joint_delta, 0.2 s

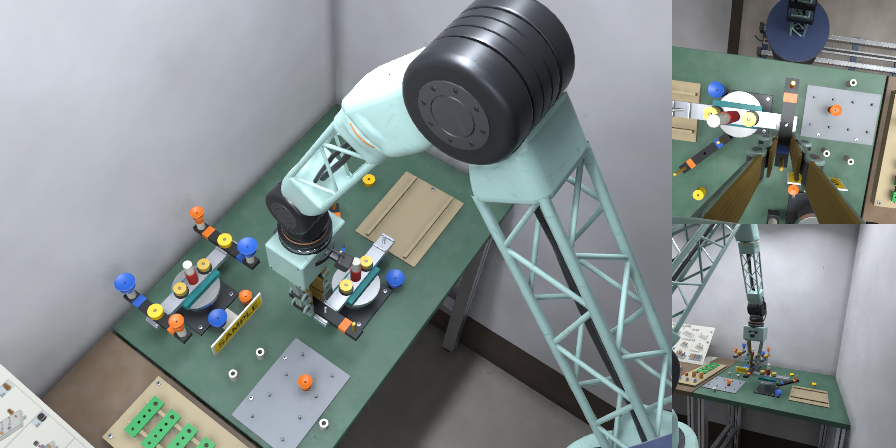R joints 1 32 122 0 26 -2, 660 -16 119, 0 0 -100, 0 100 0, 23. Torso joints 151. Base. Camera 240 432 1312, 34 -43 -84, -80 -60 -1

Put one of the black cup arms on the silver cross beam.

R500500500500499500510 B500500500
